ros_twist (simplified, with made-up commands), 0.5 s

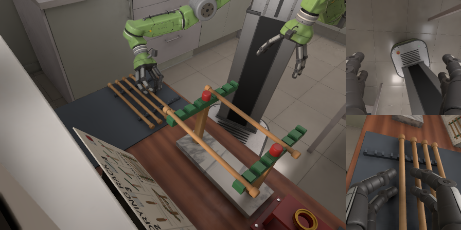R 505 -306 44, 44 65 -62, 90 -32 30, 22, tips 18 -19 147, 18 19 146, -18 19 146, -18 -19 147. L 301 95 214, 7 -12 -99, -30 -95 10, 126, tips 18 74 147, 18 -74 147, -18 -74 147, -18 74 147. Base. Camera 1111 96 652, -62 -31 -72, -50 87 5

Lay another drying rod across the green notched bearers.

right_twist: {linear: {x: 0.001, y: 0.000, z: -0.010}, angular: {x: 0.00, y: 0.00, z: 0.00}}
right_gripper: {position: 0.019}
right_thumb: {thumb_x: 0.000, thumb_y: 0.005, thumb_z: 0.000}
right_index: {index_x: 0.000, index_y: -0.005, index_z: 0.000}
right_middle: {middle_x: 0.000, middle_y: -0.004, middle_z: 0.000}
right_ring: {ring_x: 0.000, ring_y: 0.005, ring_z: 0.000}
left_twist: {linear: {x: 0.000, y: 0.000, z: 0.000}, angular: {x: 0.00, y: 0.00, z: 0.00}}
left_gripper: {position: 0.126}
left_thumb: {thumb_x: 0.000, thumb_y: 0.000, thumb_z: 0.000}
left_index: {index_x: 0.000, index_y: 0.000, index_z: 0.000}
left_middle: {middle_x: 0.000, middle_y: 0.000, middle_z: 0.000}
left_ring: {ring_x: 0.000, ring_y: 0.000, ring_z: 0.000}
cmd_vel: {linear: {x: 0.000, y: 0.000}, angular: {z: 0.000}}
